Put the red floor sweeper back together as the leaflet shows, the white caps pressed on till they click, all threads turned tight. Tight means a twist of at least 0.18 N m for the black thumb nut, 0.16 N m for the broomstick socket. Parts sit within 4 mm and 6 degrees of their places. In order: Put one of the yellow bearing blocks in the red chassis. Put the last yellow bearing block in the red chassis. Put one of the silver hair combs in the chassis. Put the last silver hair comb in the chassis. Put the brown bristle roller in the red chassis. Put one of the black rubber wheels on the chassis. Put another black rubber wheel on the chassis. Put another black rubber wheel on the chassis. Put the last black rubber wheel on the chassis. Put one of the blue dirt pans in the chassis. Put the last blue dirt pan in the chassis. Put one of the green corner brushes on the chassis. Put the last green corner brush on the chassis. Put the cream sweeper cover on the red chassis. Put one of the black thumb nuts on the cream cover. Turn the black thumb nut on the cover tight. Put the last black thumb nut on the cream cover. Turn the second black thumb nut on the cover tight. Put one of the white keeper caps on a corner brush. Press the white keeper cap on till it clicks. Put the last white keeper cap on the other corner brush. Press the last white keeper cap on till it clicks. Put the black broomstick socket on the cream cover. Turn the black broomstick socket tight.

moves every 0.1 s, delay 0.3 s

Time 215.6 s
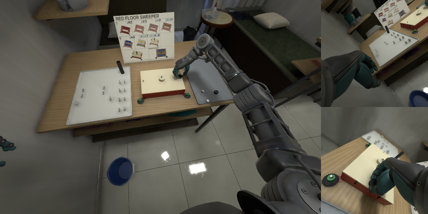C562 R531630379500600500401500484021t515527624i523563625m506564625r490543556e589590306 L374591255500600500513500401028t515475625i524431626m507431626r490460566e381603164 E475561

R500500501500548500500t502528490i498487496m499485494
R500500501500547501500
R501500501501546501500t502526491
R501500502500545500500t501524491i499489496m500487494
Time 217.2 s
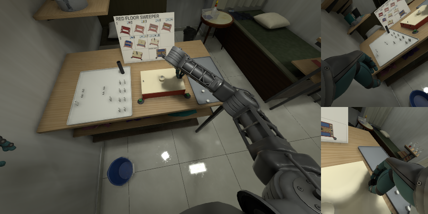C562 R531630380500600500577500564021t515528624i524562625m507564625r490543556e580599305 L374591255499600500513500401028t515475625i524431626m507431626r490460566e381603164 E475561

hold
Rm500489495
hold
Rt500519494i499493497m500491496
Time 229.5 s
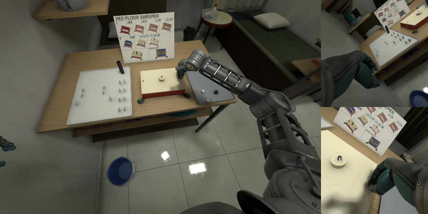C562 R531631379499600500507501600020t515530624i524564625m505564624r490542557e602594299 L374591255500600500513500401028t515475625i524431626m507431626r490460566e381603164 E475561

R501500500500542499500t503524491
R501500500500519499500t503525490i498488496m500490496
Ri498487496
hold
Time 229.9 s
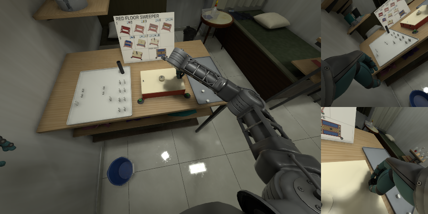C562 R531631380499600500575500566020t515530624i524564625m506564624r490543556e582597305 L374591255499600500513500401028t515475625i524431626m507431626r490460566e381603164 E475561

Rt502522493i498489497m500491497
Rt501509498i499495499m500496499
Rt500499500i500501500m500501500
Rt500498500i500503500m500503500
Rt500496500i500505500m500505500
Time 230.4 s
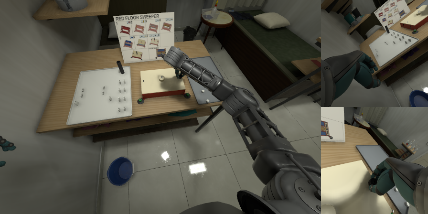C562 R531631380500600500577500563020t515529624i524564625m506564624r490543556e581597305 L374591255500600500513500401028t515475625i524431626m507431626r490460566e381603164 E475561

hold
Ri500502500m500501500
Rt500498500m500501500r500499503
R499500500500498500500i500501500r500499505
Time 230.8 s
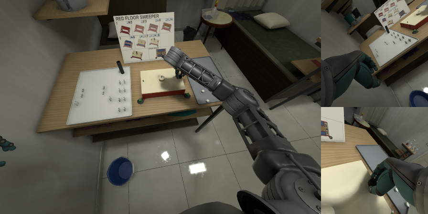C562 R531631380500600500577500563029t516525624i524569625m506569624r490543556e581597305 L374591255500600500513500401028t515475625i524431626m507431626r490460566e381603164 E475561

R500500500500480500500m500502501r500499505e521496497
R500500500500457500500i500501500r500499506
R502500499500443500500r500499505
R501500499500439501500
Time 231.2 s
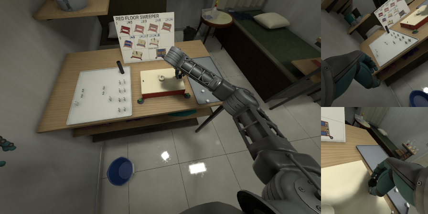C562 R530631380500600500570500571032t515523624i524570625m506570625r490542560e584597305 L374591255499600500513500401028t515475625i524431626m507431626r490460566e381603164 E475561

R500500499500441501500e544488483
R499499500500443501500r500500501
R500498500500447501500e523486491
R501499500500451502500m501500500
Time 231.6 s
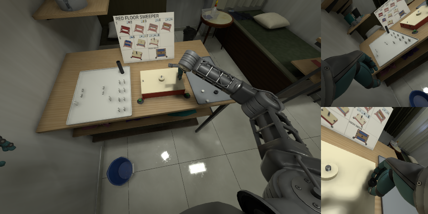C561 R536636380501600500496500600033t515523624i524570625m506571625r490541565e608598299 L379596255500600500513500401028t515475625i524431626m507431626r490460566e387608164 E475561

R501499501500454502500
R500500501500454501500
R499499501501454501500
R500499501501454501500t500504500i500496500m500495500
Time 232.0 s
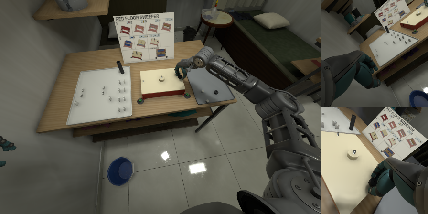C562 R531631379500600499432501574033t515523624i524570625m506571625r490541566e609590297 L374591255500600500513500401028t515475625i524431626m507431626r490460566e381603164 E475561

R500500500500451500500
R499500500500449500500t499504500i500496500m500495500
R499500500500463500500t499504500i499500500m499500500
R500500499500485500500t500501500i500501500
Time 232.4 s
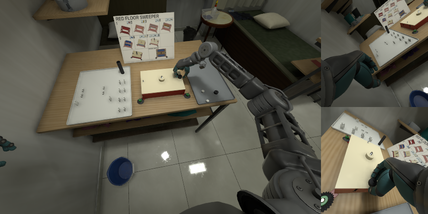C562 R531631380500600500401500516027t516526624i524568625m507567626r490541566e599591302 L374591255500600500513500401028t515475625i524431626m507431626r490460566e381603164 E475561

R502501499500514499500t501510498i499495499m500495498r500500499
R501501500500538499500t502523493i499488497m500488496r500500497e541505483
R501501500500549500500t504533486i498483495m499483493
R500500500501548500500m499484493r500500497
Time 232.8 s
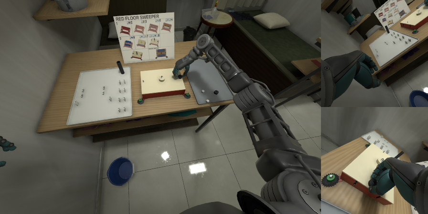C562 R531631380500600499400500491024t515527624i523566625m506566625r490541566e591590305 L374591255499600500513500401028t515475625i524431626m507431626r490460566e381603164 E475561

R500500500501546500500i498484495m500483493r500500497
R499500500500546500500t503529488
R499500500500546501500t502527489i497485495m500485494r500500497
R499500500500546500500t502525491i497487496m499486495
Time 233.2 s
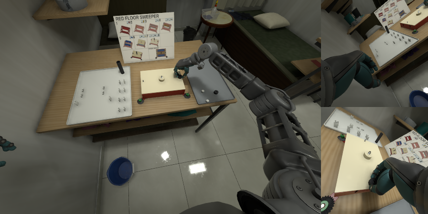C562 R531631380501600500417500555019t516530624i524564625m506564625r490541562e607590298 L374591255500600500513500401028t515475625i524431626m507431626r490460566e381603164 E475561

R499501499500549500500t502522492i498489496m499488495r500501497
R499501500500552500500t502519494i498490497m499489496
R500501500500556500500t502517494i498491497m499490496r500501498
R500501501499560500500t502517495i498492498r500501498
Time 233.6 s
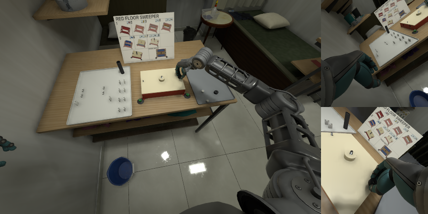C562 R531631380500600500468500595020t515530624i524564625m507564625r490541559e608591297 L374591255500600500513500401028t515475625i524431626m507431626r490460566e381603164 E475561

R500501501499562499500
R500501500500561499500t501517495m500492497r500501499
R500501499500542499500t501508498i500497499m500497499r500500501
R500500499499519499500t501500500i500501500m500501500
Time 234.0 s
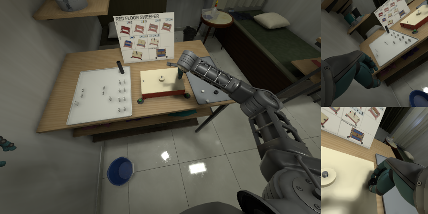C562 R531631380499600500557500582021t515528624i524564625m506563625r490542556e592595303 L374591255499600500513500401028t515475625i524431626m507431626r490460566e381603164 E475561

Rt501498500i500503500m500503500r500499501
Rt500496500i500505500m500504500
R500501500t500495500i500506500m500506500r500499503
R500501500500500500500i500504500m500504500r500499505
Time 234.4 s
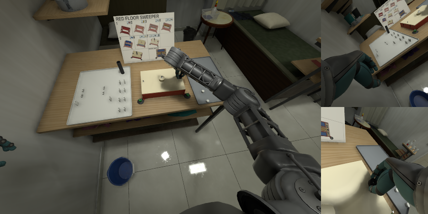C562 R531631380500600500577500564024t516527624i524566625m506566625r490542557e581596306 L374591255500600500513500401028t515475625i524431626m507431626r490460566e381603164 E475561

Rt500498500r500499506
R500500500500499500500r500499505
R500500500500481500500r500499504e521496497
R500500500500457500500
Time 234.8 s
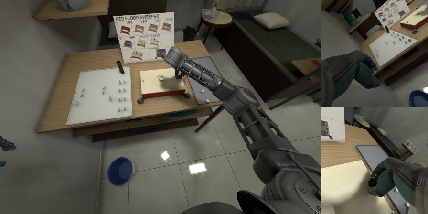C562 R531631380500600500577500564034t515522624i524571625m506571625r490541562e581596306 L374591255500600500513500401028t515475625i524431626m507431626r490460566e381603164 E475561

R502500500500442500500
R502500499500439501500
R500499499500441501500
R500499500500445501500e533486487
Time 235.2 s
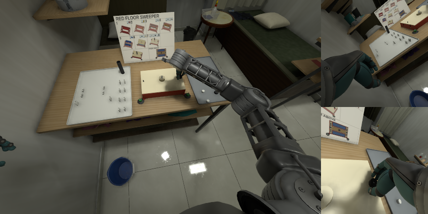C561 R536636380500600500527500596034t515522624i524571625m506571625r490540566e600599303 L380596255500600500513500401028t515475625i524431626m507431626r490460566e387608164 E475561

R500499500500449501500
R501499501500453501500
R500499500500455501500
R500499501500455501500
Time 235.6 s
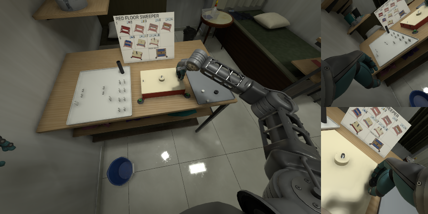C561 R536636380501600499461501592034t515522624i524571625m506571625r490540566e613595298 L379596255500600500513500401028t515475625i524431626m507431626r490460566e387608164 E475561

R500499501500455501500
R500500501501454501500t500504500i500496500m500495500
R500500500501452501500t500505500e467500517
R500500500500449500500i500495500m500495500
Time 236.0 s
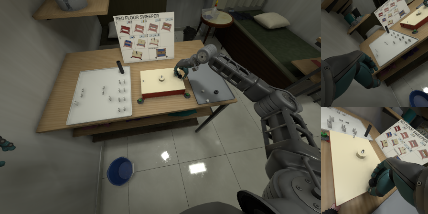C561 R536636380500600499414501551034t515522624i524571625m506571625r490540566e611595299 L379596255500600500513500401028t515475625i524431626m507431626r490460566e387607164 E475561

R499500500500460500500t500504500i500495500m500498500
R499500499500479500500t500504500i499500500m500500499
R502501499500508499500t500506499i499498500m500497499
R502501500500534499500t501519494i499492497m500491497r500501498e537505485
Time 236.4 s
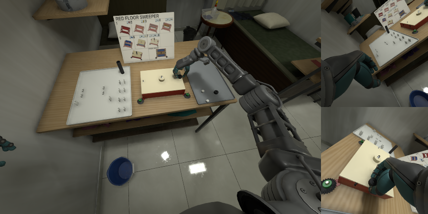C562 R531631380499600499401499488025t516526624i524566625m506566625r490540566e590590305 L374591255499600500513501401028t515475625i524431626m507431626r490460566e381603164 E475561

R501501500500547499500t503530488i498485495m499485494r500500497
R500500500501548500500t503532486i498484494m499483492r500500497
R500500500501546500500t504531487i498483494m499482492r500500497
R500500500501544501500m500483493r500500497
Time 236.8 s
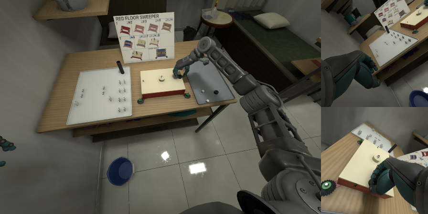C562 R531631379501600499402501522020t515530624i524564625m506565625r490540564e600590301 L374591254500600500513500401028t515475625i524431626m507431626r490460566e381603164 E475561

R500500501500544501500t504529488i497484495r500500497
R500500500500544500500t504527489i497486496m500485494r500501497
R500500500500546500500t503525490i497488496m499486494r500501497
R500501500500549500500t503522492i498488496m499487495
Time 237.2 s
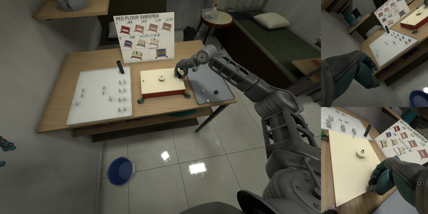C562 R531631379500600500434500576019t515530624i525564625m506565625r490540560e609589296 L374591255500600500513500401028t515475625i524431626m507431626r490460566e381603164 E475561

R500501501500552500500t503520493i498489496m499488495r500501498
R500501501500557500500t503519494i498490497
R501501501500560500500m500489496r500501499
R501500501500562499500t503520493r500501499e446506518
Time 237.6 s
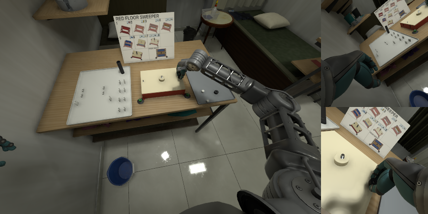C562 R531631380500600500497500600020t515530624i524564625m506565625r490541557e604592299 L374591255500600500513500401028t515475625i524431626m507431626r490460566e381603164 E475561

R500500500500553499500t503522493
R500500499500530499500i498490497m500489496
hold
R501501500499501500500
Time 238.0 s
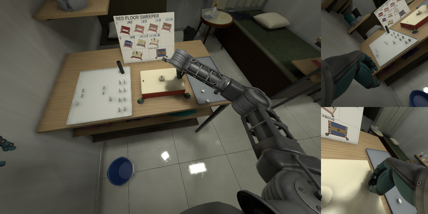C562 R531631380500600501571500570020t515529624i524563625m506564625r490543556e584595305 L374591255499600500513500401028t515475625i524431626m507431626r490460566e381603164 E475561

R501501500
hold
Rt501513496i499494498m500493497
Rt500502500i500499500m500499500
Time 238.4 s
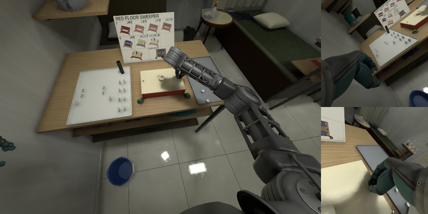C561 R536636380500600500577500564020t516529624i524564625m506564625r490543555e587600307 L379596255500600500513500401028t515475625i524431626m507431626r490460566e387608164 E475561

Rt500498500i500502500m500502500
Rt500497500i500504500m500504500
Rt500495500i500506500m500505500r500499502
Ri500505500m500505500r500499505
Rm500503500r500499505
Rt500499500m500501500r500499506
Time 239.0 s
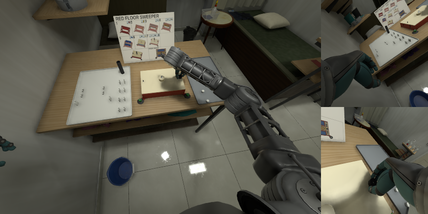C562 R531631380500600500577500564029t516525624i524568625m507568625r490543556e582595306 L374591254500600500513500401028t515475625i524431626m507431626r490460566e381603164 E475561

R500499500500491500500r500499505
R500500500500469500500r500499504
R501500500500449500500r500499503
R501500499500440501500e554491483
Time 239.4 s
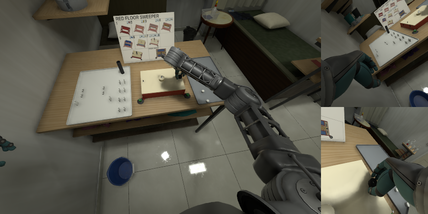C561 R536636380500600500574500567034t515522624i524571625m507571625r490541563e588600306 L379596255500600500513500401028t515475625i524431626m507431626r490460566e387608164 E475561

R500499499500440501500r500500501
R499499500500443501500
R499499500500447501500e528487488
R500499500501451502500
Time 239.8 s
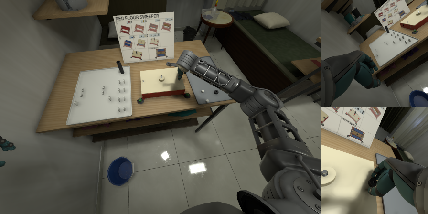C561 R536636380501600499497501600034t515522624i524571625m507571625r490540566e607597301 L379596255500600500513500401028t515475625i524431626m507431626r490460566e387608164 E475561

R501499501501454502500
R500500501500456501500
R499499501500456501500
R499499500500456501500
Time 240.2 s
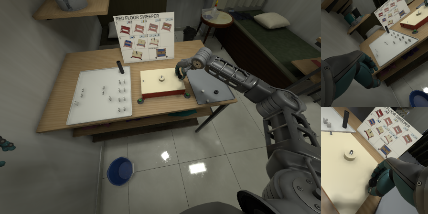C561 R536636380501600500440500580034t515522624i524571625m507571625r490540566e615593297 L379596255500600500513500401028t515475625i524431626m507431626r490460566e387608164 E475561

R501500500500455500500t500505500i500496500m500495500
R500500500500451500500
R499499501500451500500t500505500i500496500m500495500
R499499500500467501500t500504500i500495500m499500500
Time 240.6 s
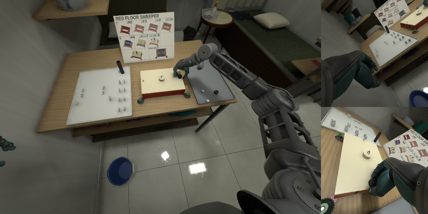C561 R536636380500600500405500530032t515523624i524570625m507570625r490540566e608595301 L379596255500600500513500401028t515475625i524431626m507431626r490460566e387607164 E475561

R500500499500490500500t499504500m500501500
R502501500500519499500t499506498i500498499m500497499e523501491
R501501501500541499500t501519494i499493498m500490497r500500498
R501501500500549500500t503529488i498487495m499485494r500500497
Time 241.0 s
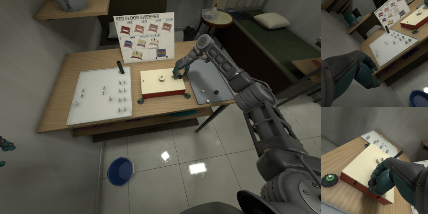C561 R536636380499600499401499487024t515527625i524564625m506567625r490540566e595594306 L379596255499600500513500401028t515475625i524431626m507431626r490460566e387608164 E475561

R500500500501547500500t504531487i497484494m499484493r500500497
R499500500501544500500m499484493r500500497
R499500500500544500500r500500497
R500500500500544501500t504529488i498485495m500485494r500500497
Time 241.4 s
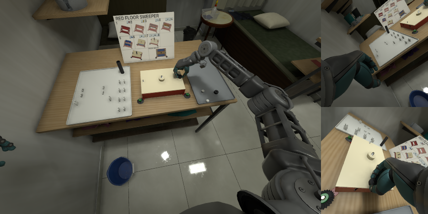C561 R536636380500600500410500544019t515531624i524564625m506565625r490540564e610594300 L379596255500600500513500401028t515475625i524431626m507431626r490460566e387607164 E475561

R500500501500545500500t504527490i498486496m500486495r500500497
R500500501500547500500t504525490i498487496m500487495r500501497
R500500501500550500500t503523492i498488496m500488495r500501497
R500501501500554500500t503521493i498489497m500489496
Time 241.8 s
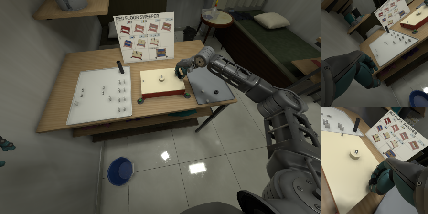C561 R536636380500600500452500588019t515531624i524564625m506565625r490540560e615593297 L379596255500600500513500401028t515475625i524431626m507431626r490460566e387607164 E475561

R500501501500559500500t503519494i498490497m500490496r500501498
R500501501500561500500t502518494i498491497m500491496
R500501501500561499500t502517495i498492498m500492497r500501499
R501500500499545499500t501508498i499497499m500497499e457500512
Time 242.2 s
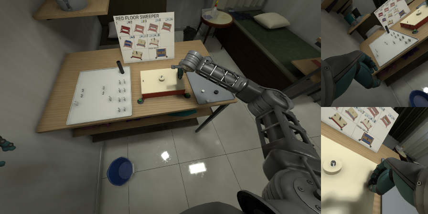C561 R536636380499600500526500597020t515530624i524564625m506564625r490541557e604597302 L379596255499600500513500401028t515475625i524431626m507431626r490460566e387607164 E475561

R501500500500521499500t501500500i500501500m500501500r500499501
Rt500498500i500502500m500502500
Rt500496500i500504500m500504500
R500501500499500500500t500495500i500507500m500505500r500499503
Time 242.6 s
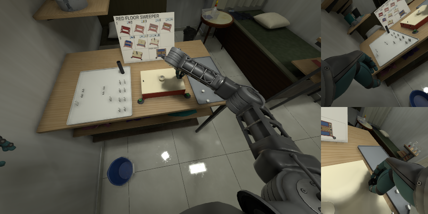C562 R531631380500600501577500564022t515528624i524564625m506565625r490542556e583594306 L374591255499600500513500401028t515475625i524431626m507431626r490460566e381602164 E475561

Rt500495500i500505500m500504500r500499506
Rt500498500i500502500
R500499500500499500500r500500505
R500500500500483500500r500500504
